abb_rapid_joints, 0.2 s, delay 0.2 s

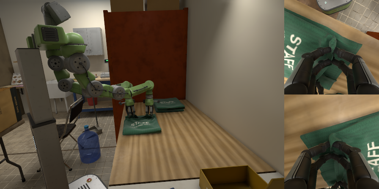R joints 1 24 34 38 141 118 -77, 622 -209 46, 0 1 -100, -81 -59 0, 0, tips 18 -9 145, 18 7 145, -18 4 143, -18 -5 144. L joints -34 11 44 44 44 -119 -32, 499 -103 48, 1 -9 -100, 29 95 -8, 1, tips 18 9 145, 18 -8 144, -18 -8 144, -18 7 144. Torso joints 728. Base. Camera -205 -1063 533, 64 73 -25, 74 -67 -5
T_ROB_R: MoveAbsJ [1.3,24.4,34.1,37.5,140.7,117.9,-77.0], vmax, fine, tool0;
T_ROB_R: g_MoveTo 0.1;
T_ROB_R: Set_thumb [18.4,-8.7,144.6];
T_ROB_R: Set_index [18.4,7.4,144.6];
T_ROB_R: Set_middle [-18.4,4.4,143.3];
T_ROB_R: Set_ring [-18.4,-5.3,143.7];
T_ROB_L: MoveAbsJ [-33.9,11.1,44.4,44.2,43.8,-118.5,-32.4], vmax, fine, tool0;
T_ROB_L: g_MoveTo 0.8;
T_ROB_L: Set_thumb [17.9,9.0,144.6];
T_ROB_L: Set_index [18.4,-7.8,143.7];
T_ROB_L: Set_middle [-18.4,-7.9,144.1];
T_ROB_L: Set_ring [-18.4,7.4,144.0];
Set_torso [728.2];
Set_base [0.0,0.0,0.0];

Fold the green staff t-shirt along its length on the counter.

T_ROB_R: MoveAbsJ [2.0,25.0,33.7,36.9,140.6,117.5,-78.3], vmax, fine, tool0;
T_ROB_R: g_MoveTo 0.0;
T_ROB_R: Set_thumb [18.0,11.5,133.4];
T_ROB_R: Set_index [18.4,-21.6,126.3];
T_ROB_R: Set_middle [-18.4,-21.5,127.2];
T_ROB_R: Set_ring [-18.4,21.4,127.5];
T_ROB_L: MoveAbsJ [-34.7,12.4,43.6,43.2,43.3,-117.6,-31.5], vmax, fine, tool0;
T_ROB_L: g_MoveTo 0.0;
T_ROB_L: Set_thumb [18.7,-10.1,134.3];
T_ROB_L: Set_index [18.4,19.0,127.7];
T_ROB_L: Set_middle [-18.4,20.5,127.1];
T_ROB_L: Set_ring [-18.4,-20.6,127.0];
Set_base [0.9,13.6,-0.6];
